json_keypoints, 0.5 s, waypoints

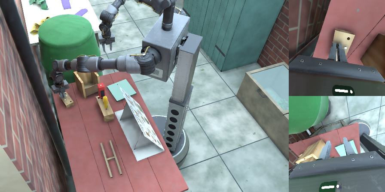R 508 -54 236, 0 0 -100, -75 -66 0, 40. L 659 360 51, 0 1 -100, -50 -86 -1, 6. Base. Camera -359 1340 1576, 24 -61 -75, -91 -41 4
{"right": {"points": [508.4, -54.0, 355.7, 530.3, -34.2, 235.6, 485.6, -73.8, 235.8]}, "left": {"points": [659.4, 358.7, 170.7, 652.6, 348.4, 50.6, 665.8, 371.0, 50.8]}, "base": [0.0, 0.0, 0.000]}

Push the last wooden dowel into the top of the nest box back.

{"right": {"points": [508.3, -53.9, 356.0, 530.0, -34.0, 235.9, 485.3, -73.7, 236.1]}, "left": {"points": [634.8, 273.2, 332.7, 626.8, 267.5, 212.7, 642.9, 279.2, 212.8]}}
